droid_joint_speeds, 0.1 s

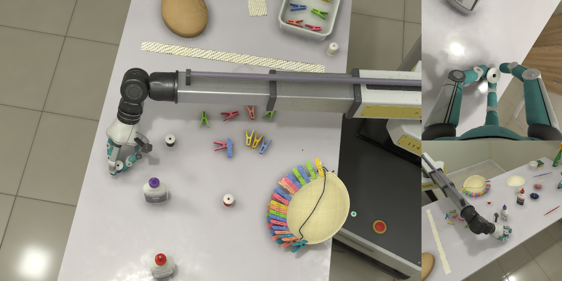R joints 63 184 208 36 -78 -14, 572 -728 729, 61 7 -79, 49 -81 31, 22, tips 0 -17 147, 22 12 147, -13 9 149. Torso joints 444. Camera 966 -313 2202, -36 -14 -92, -46 88 4

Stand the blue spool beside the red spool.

[0.03, -0.005, -0.005, 0.12, 0.01, -0.04, 0.95, 0.000, 0.014, -0.004, 0.000, 0.000, 0.000, 0.000, 0.000, 0.000, 0.000]
